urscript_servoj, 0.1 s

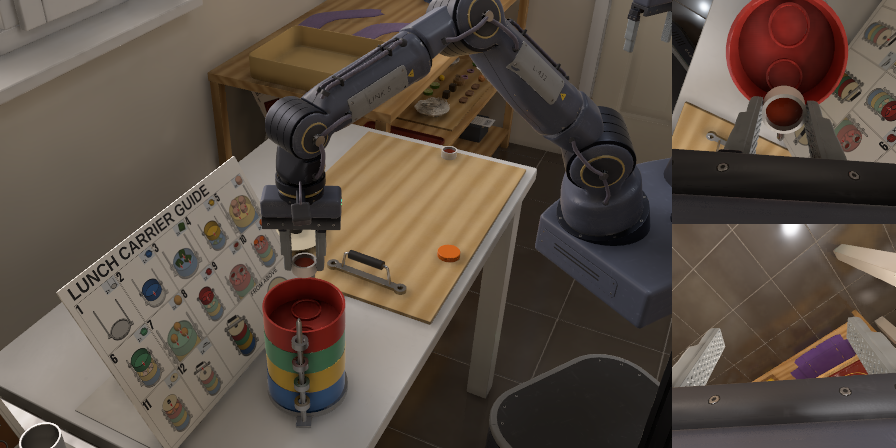R joints -12 9 -20 102 -18 67 0, 403 -305 279, 0 0 -100, 0 100 0, 110. L joints 56 29 -50 63 26 77 -130, 105 730 240, 0 0 -100, 51 86 0, 37. Torso joints 505. Base. Camera -680 1099 918, 72 -39 -58, -48 -88 -1
servoj([-0.2105, 0.1652, -0.3415, 1.7871, -0.3170, 1.1732, -0.0055]) # right
rq_move(0) # right
servoj([0.9692, 0.5096, -0.8746, 1.1078, 0.4455, 1.3379, -2.2766]) # left
rq_move(170) # left
set_torso([0.505])
set_base([0.000, 0.000, 0.0000])

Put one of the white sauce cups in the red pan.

servoj([-0.2111, 0.1644, -0.3412, 1.7859, -0.3170, 1.1753, -0.0053]) # right
servoj([0.9653, 0.5571, -0.8911, 1.1576, 0.4945, 1.2652, -2.3096]) # left
rq_move(184) # left
set_base([0.000, 0.000, 0.0004])
